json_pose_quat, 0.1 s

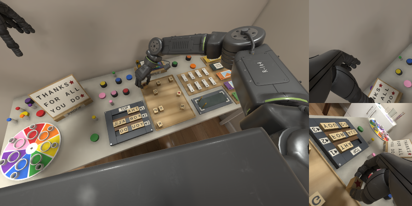R 506 -45 82, 0 0 -100, -37 93 0, 22, tips 13 22 104, 20 56 105, 6 57 105, -8 33 53, -17 33 48. L 482 260 393, 0 0 -100, -100 0 0, 81, tips 13 10 103, 18 -89 104, 3 -90 105, -11 -90 102, -24 -88 86. Base. Head -13 61. Camera 117 -14 589, 47 -10 -88, -22 -98 0
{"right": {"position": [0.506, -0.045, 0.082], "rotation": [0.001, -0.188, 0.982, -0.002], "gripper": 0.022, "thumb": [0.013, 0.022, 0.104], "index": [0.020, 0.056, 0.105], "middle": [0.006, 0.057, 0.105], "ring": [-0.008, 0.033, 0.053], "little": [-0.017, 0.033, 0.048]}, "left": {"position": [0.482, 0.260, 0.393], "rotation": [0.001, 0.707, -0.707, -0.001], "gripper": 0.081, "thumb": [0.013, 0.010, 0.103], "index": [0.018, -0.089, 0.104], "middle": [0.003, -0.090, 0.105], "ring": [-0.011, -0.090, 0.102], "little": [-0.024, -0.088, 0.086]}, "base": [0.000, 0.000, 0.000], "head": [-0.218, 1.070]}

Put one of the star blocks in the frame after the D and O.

{"right": {"position": [0.470, -0.016, 0.091], "rotation": [-0.004, -0.298, 0.954, 0.000], "gripper": 0.007, "thumb": [0.014, 0.033, 0.101], "index": [0.019, 0.049, 0.104], "middle": [0.006, 0.051, 0.103], "ring": [-0.008, 0.033, 0.051], "little": [-0.017, 0.033, 0.046]}, "left": {"rotation": [0.000, 0.707, -0.707, 0.000]}}
